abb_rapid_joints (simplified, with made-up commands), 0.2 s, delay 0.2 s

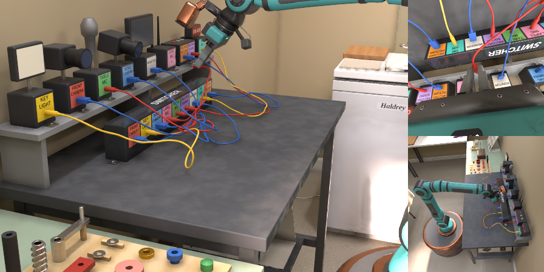R joints 8 -5 103 7 48 -11, 730 -69 168, 56 1 -83, -1 100 1, 11. Camera 212 1380 463, 31 -89 -32, -94 -33 1
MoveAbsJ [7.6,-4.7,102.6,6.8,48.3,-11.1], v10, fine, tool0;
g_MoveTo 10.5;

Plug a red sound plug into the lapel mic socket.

MoveAbsJ [11.9,1.5,96.4,7.5,48.0,-13.0], v200, fine, tool0;
g_MoveTo 0.0;
